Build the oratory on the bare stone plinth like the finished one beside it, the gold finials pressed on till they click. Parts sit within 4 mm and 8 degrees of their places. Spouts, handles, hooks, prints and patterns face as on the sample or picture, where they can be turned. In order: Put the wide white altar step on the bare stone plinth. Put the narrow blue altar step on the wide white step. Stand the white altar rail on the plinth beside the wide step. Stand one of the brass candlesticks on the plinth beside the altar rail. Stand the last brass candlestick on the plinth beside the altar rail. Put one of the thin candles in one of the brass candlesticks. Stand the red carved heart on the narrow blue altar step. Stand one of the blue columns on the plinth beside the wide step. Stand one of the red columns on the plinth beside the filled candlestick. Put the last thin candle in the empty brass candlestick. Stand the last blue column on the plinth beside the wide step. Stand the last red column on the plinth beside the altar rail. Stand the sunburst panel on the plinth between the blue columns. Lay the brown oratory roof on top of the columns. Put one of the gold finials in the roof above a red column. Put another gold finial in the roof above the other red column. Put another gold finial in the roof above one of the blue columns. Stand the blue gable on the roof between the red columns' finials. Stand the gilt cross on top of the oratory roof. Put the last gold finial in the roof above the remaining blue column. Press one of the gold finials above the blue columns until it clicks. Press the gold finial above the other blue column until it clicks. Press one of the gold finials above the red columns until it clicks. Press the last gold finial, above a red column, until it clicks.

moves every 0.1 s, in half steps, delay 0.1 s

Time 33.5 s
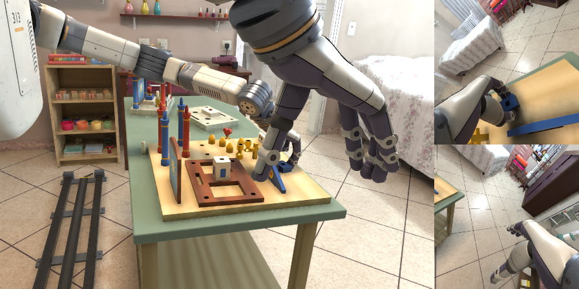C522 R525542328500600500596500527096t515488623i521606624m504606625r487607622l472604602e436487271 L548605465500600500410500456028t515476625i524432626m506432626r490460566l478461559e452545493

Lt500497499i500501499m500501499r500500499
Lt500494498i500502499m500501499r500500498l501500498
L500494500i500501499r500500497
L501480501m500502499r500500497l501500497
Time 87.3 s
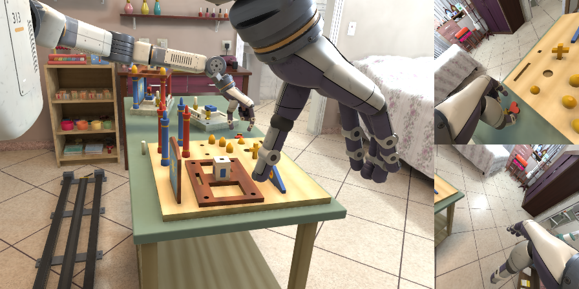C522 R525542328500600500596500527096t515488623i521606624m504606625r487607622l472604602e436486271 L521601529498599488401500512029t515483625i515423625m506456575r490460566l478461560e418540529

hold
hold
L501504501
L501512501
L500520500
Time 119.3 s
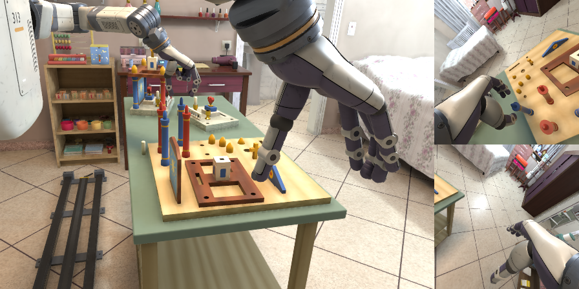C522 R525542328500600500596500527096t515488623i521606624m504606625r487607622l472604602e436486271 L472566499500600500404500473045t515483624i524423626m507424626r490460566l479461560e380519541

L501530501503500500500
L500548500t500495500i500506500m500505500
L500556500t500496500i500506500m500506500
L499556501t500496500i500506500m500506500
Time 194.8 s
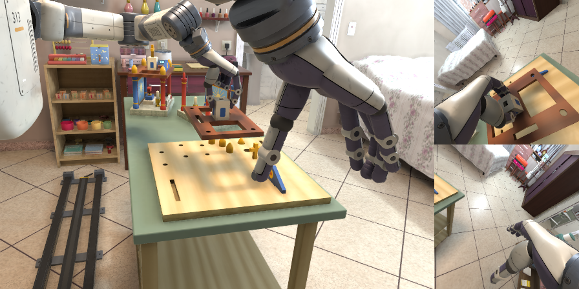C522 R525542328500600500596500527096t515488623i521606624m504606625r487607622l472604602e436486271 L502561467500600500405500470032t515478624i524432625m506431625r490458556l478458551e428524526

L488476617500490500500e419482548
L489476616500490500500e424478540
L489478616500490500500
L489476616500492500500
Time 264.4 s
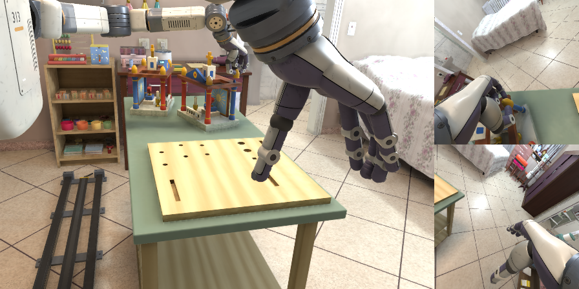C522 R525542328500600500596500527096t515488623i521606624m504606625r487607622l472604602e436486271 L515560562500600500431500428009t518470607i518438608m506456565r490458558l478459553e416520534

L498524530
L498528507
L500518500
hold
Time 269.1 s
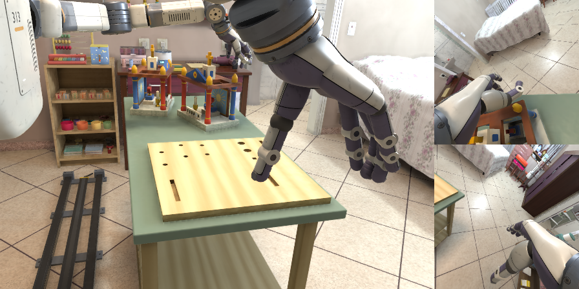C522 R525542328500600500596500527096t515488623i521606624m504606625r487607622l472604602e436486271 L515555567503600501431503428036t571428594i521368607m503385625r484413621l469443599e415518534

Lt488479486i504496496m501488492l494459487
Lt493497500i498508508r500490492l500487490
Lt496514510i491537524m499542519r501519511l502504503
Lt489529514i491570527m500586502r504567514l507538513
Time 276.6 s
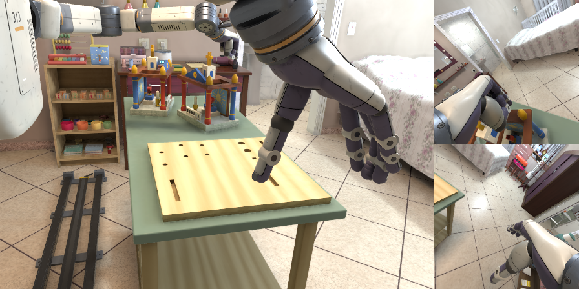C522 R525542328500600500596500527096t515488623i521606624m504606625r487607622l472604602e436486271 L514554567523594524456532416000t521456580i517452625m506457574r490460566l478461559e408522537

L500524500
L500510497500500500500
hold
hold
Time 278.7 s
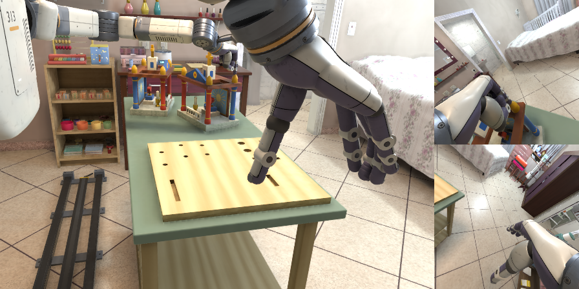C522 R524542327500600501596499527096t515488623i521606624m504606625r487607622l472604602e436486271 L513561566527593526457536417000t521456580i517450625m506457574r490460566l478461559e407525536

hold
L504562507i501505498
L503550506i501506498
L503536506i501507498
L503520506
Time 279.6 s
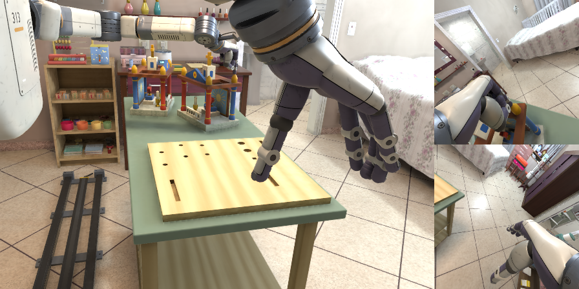C522 R525542329500600500596500527096t515488623i521606624m504606625r487607622l472604602e436486271 L514560567523594524456532416000t521456580i518455623m506457574r490460566l478461559e407524536

L487466490500496500500i500499500
L468470478500490500500
L447480462500484500500e470488509
L433492451500478500500i500498501e467492509
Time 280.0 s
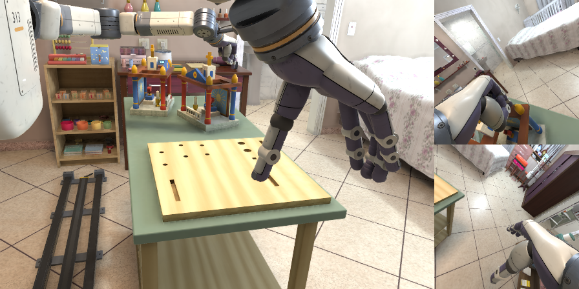C522 R525542328500600500596500527096t515488623i521606624m504606625r487607622l472604602e436486271 L509554564522594525460532414000t521456580i518455623m506457574r490460566l478461559e404522537

L426498446500474500500e472492508
L430506448499476501500
L440510458499480501500i499498501
L460516470499486501500
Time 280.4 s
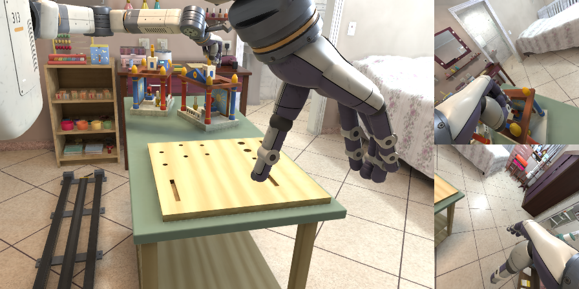C522 R525542328500600500596500527096t515488623i521606624m504606625r487607622l472604602e436486271 L497553555519594529473533409000t521456580i518453624m506457574r490460566l478461559e400521539

L475522483
L489518491500496500500
hold
hold
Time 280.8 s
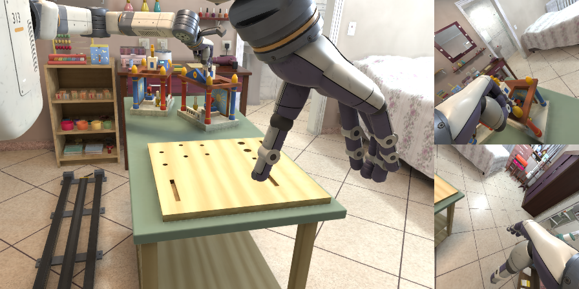C522 R525542328500600500596500527096t515488623i521606624m504606625r487607622l472604602e436486271 L491557550517594530479533408000t521456580i517453624m506457574r490460566l478461559e398522539

hold
hold
hold
L499508499500500503500
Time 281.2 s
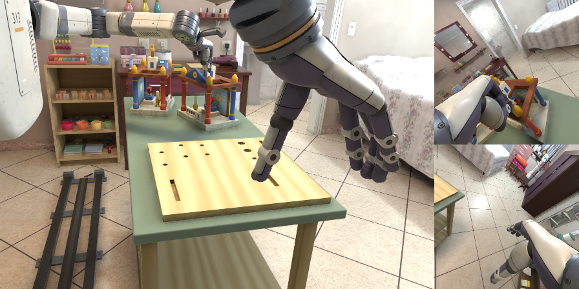C522 R525542328500600500596500527096t515488623i521606624m504606625r487607622l472604602e436486271 L491557550517594530479533408000t521456580i517453624m506457574r490460566l478461559e398522539

L499516499
L499520499
L500518500
L500520500
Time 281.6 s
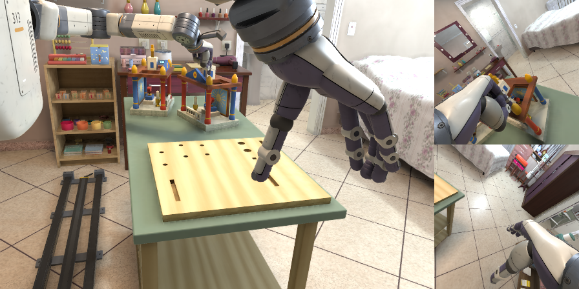C522 R525542328500600500596500527096t515488623i521606624m504606625r487607622l472604602e436486271 L491559550516594530479532408000t521456580i517453624m506457574r490460566l478461559e398523539

L500522500
L499532499
L500540500
L500548503499500504500i500499500
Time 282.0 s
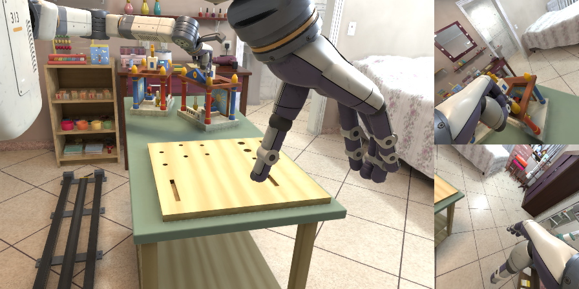C522 R525542328500600500596500527096t515488623i521606624m504606625r487607622l472604602e436486271 L490561550517594531480534408000t521456580i517452625m506457574r490460566l478461559e398524539

L500556503
L501562504
L501564504i500499500
hold
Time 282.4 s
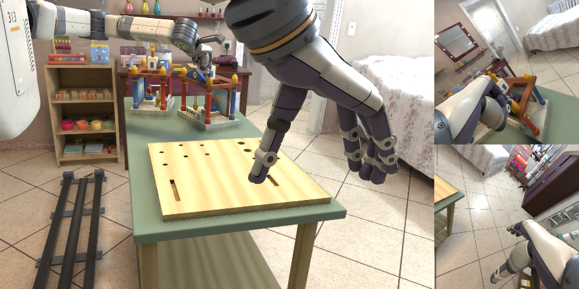C522 R524542327500600501596500527096t515488623i521606624m504606625r487607622l472604602e436486271 L491561549519593532481535409000t521456580i517451625m506457574r490460566l478461559e398525539

L501564507
Li500501500
hold
Li500502499
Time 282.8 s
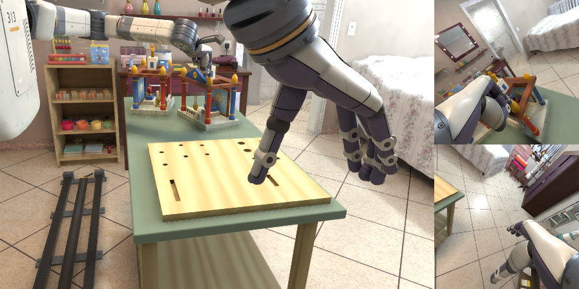C522 R524542327500600501596500527096t515488623i521606624m504606625r487607622l472604602e436486271 L491561549519593532481536409000t521456580i517448626m506457574r490460566l478461559e398525539

L500562508i501506498
L500550508i501509497
L500534508i502512496
L501518510i502512496
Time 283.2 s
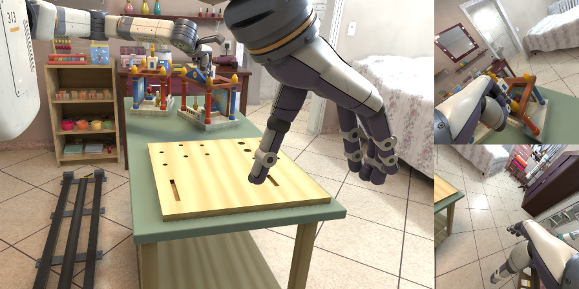C522 R524542327500600501596500527096t515488623i521606624m504606625r487607622l472604602e436487271 L490561549518593532480535409000t521456580i516448626m506457574r490460566l478461559e398525539

L501504507i502511496
L501494504
L500484500i501506498
L499470501e499484501
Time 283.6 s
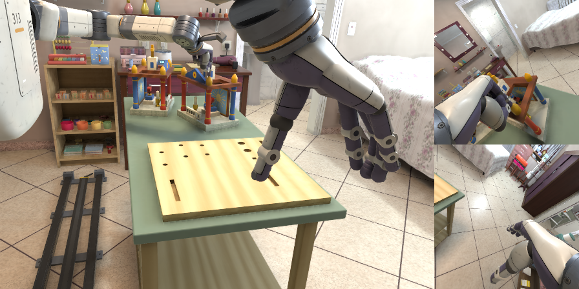C522 R525542329500600500596500527096t515488623i521606624m504606625r487607622l472604602e436487271 L491560550515594530479533408000t521456580i518456623m506457574r490460566l478461559e398524539

L496460504i500498501e499478501
L483458525500494500500i499497501
L468462548500490500500
L453472570500486500500i500498501
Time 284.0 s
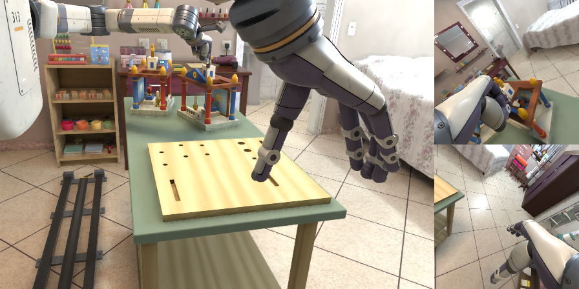C522 R525542328500600500596500527096t515488623i521606624m504606625r487607622l472604602e436486271 L488552553514594530481533407000t521456580i518455624m506457574r490460566l478461559e397521539

L445486581500484500500
L443498585500482500500i500498501
L442504587500482500500
L443508585500484500500
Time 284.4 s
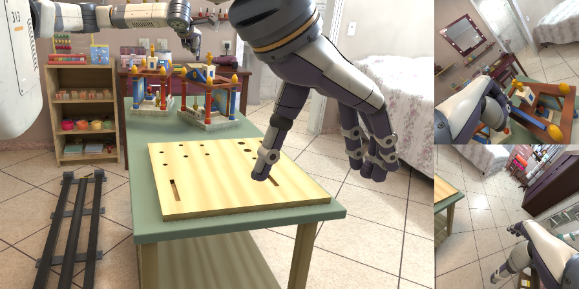C522 R525542328500600500596500527096t515488623i521606624m504606625r487607622l472604602e436486271 L476550571510594531493532406000t521456580i518453624m506457574r490460566l478461559e386519541

L446514580500486500500
L453518570501486499500
L461522557501488499500
L477526536500492500500
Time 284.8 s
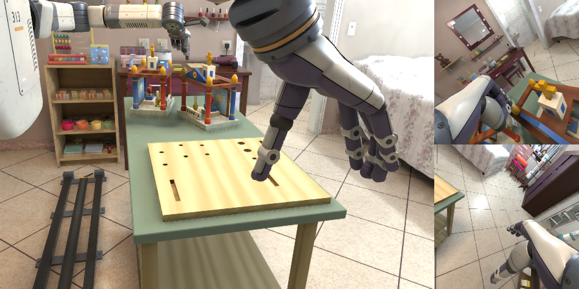C522 R525542328500600500596500527096t515488623i521606624m504606625r487607622l472604602e436486271 L467552584508594532501532405000t521456580i518453624m506457574r490460566l478461559e380519541

L487528518500496500500
L497522506
hold
hold
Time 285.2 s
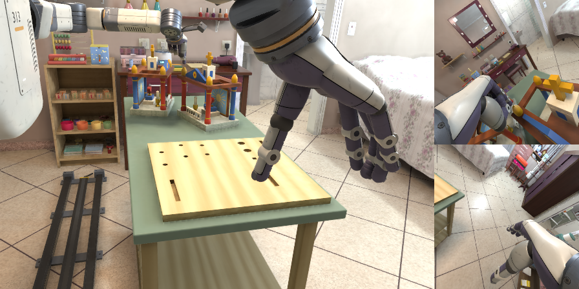C522 R525542328500600500596500527096t515488623i521606624m504606625r487607622l472604602e436486271 L465557588507594533504532405000t521456580i518453624m506457574r490460566l478461559e378519541

hold
L500508497
L500514494
L499518496
L499516499
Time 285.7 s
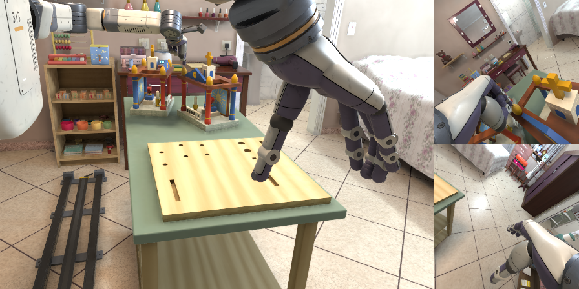C522 R525542328500600500596500527096t515488623i521606624m504606625r487607622l472604602e436486271 L465559587507594533504532405000t521456580i518453624m506457574r490460566l478461559e378520541

L500520500
L500522500
L500532500500500500500i499499500
L500540503
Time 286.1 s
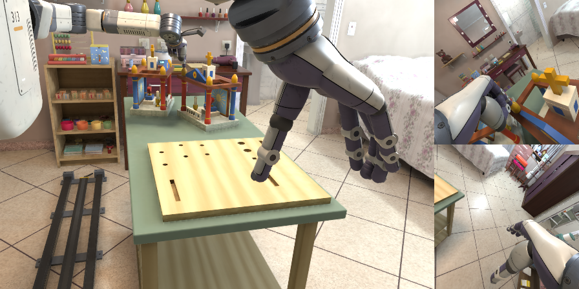C522 R525542328500600500596500527096t515488623i521606624m504606625r487607622l472604602e436486271 L465560587508594533504533406000t521456580i518452625m506457574r490460566l478461559e378520541

L500550503
L500556506i500499500
L500562506
L501564507
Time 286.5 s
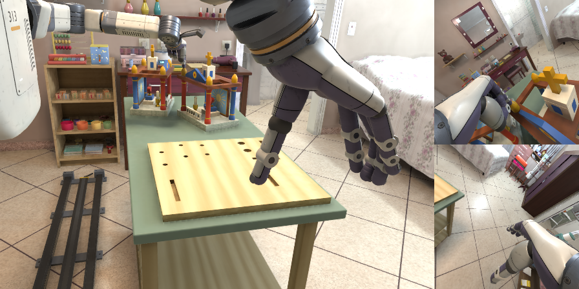C522 R524542327500600501596500527096t515488623i521606624m504606625r487607622l472604602e436486271 L465560587510593536505536407000t521456580i517450625m506457574r490460566l478461559e378521540

hold
L501564510i500503499
hold
Li500504499
Li501505499
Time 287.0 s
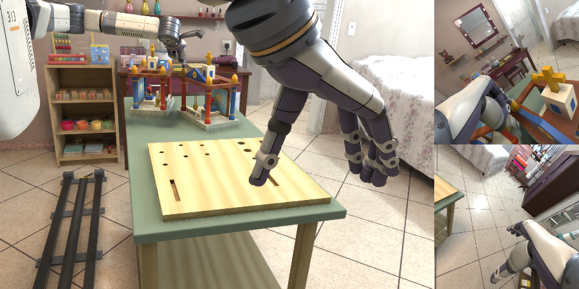C522 R524542327500600501596500527096t515488623i521606624m504606625r487607622l472604602e436486271 L465561586511592537505537407000t521456580i517448626m506457574r490460566l478461559e378521540

L501556510i501506498
L500540511i501508497
L500524511i502513496
L500510511i502514495e501490501
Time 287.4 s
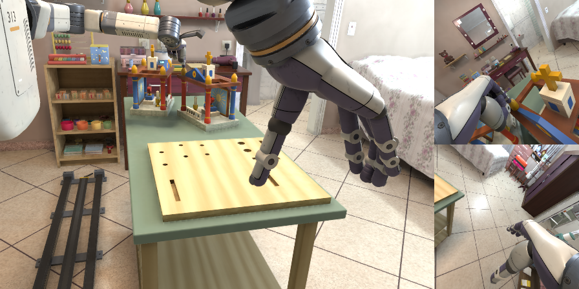C522 R524542327500600501596500527096t515488623i521606624m504606625r487607622l472604602e436486271 L465560586510593537505536407000t521456580i516445626m506457574r490460566l478461559e378521540

L501498507
L500490503
L499478499
L496462499i499497502
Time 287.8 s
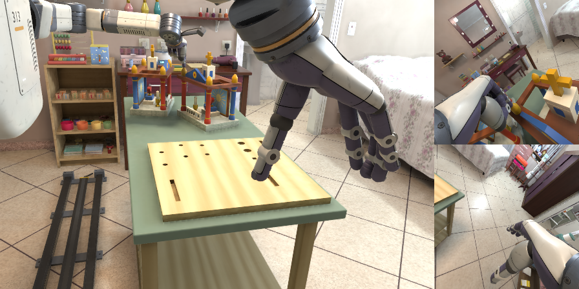C522 R525542329500600500596500527096t515488623i521606624m504606625r487607622l472604602e436486271 L465559588508594533504533406000t521456580i518459622m506457574r490460566l478461559e378519541

L483452494i499494503
L465446487
L445444481
L428444475i500499500
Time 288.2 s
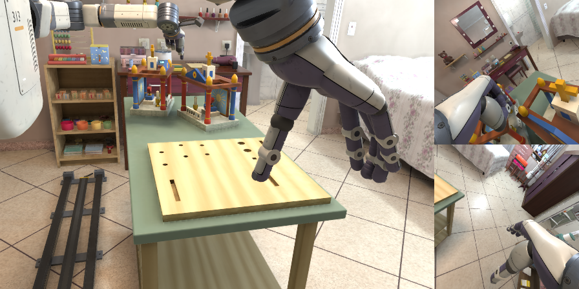C522 R525542328500600500596500527096t515488623i521606624m504606625r487607622l472604602e436486271 L460549586508594533504533406000t521456580i517453624m506457574r490460566l478461559e372517540

L420446472
L418452470
L427458473
L438466476
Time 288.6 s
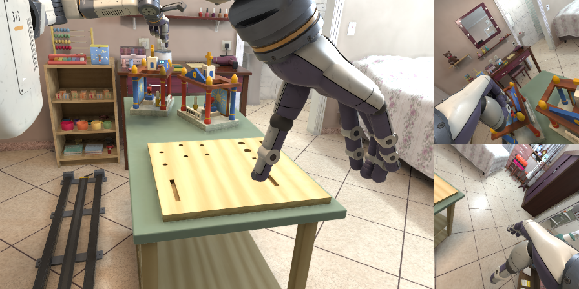C522 R525542328500600500596500527096t515488623i521606624m504606625r487607622l472604602e436486271 L444539580508594533504533406000t521456580i518454624m506457574r490460566l478461559e357513537

L449472482e456500486
L462480487
L476486492
hold
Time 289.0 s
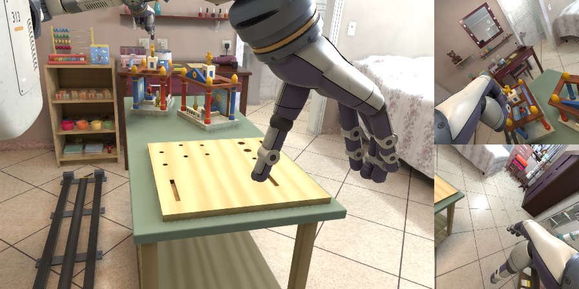C522 R525542328500600500596500527096t515488623i521606624m504606625r487607622l472604602e436486271 L435533576508594533504533406000t521456580i518454624m506457574r490460566l478461559e350513534

L499500499
hold
hold
hold
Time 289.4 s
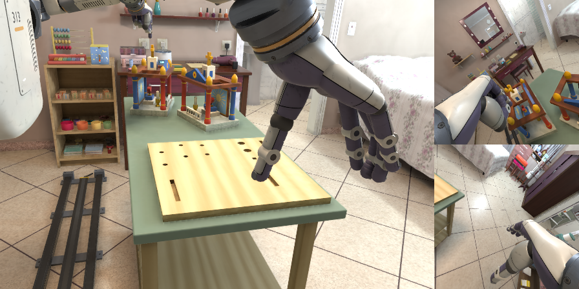C522 R525542328500600500596500527096t515488623i521606624m504606625r487607622l472604602e436486271 L434533576508594533504533406000t521456580i518454624m506457574r490460566l478461559e349513534

Lt499500508i499490503m500500504r500500501
Lt498508529i498474505m499497521r500502513l501502506
Lt495532543i499454503m498475542r498490539l500499527
Lt495550534i502455499m498451544r497453554l497475546
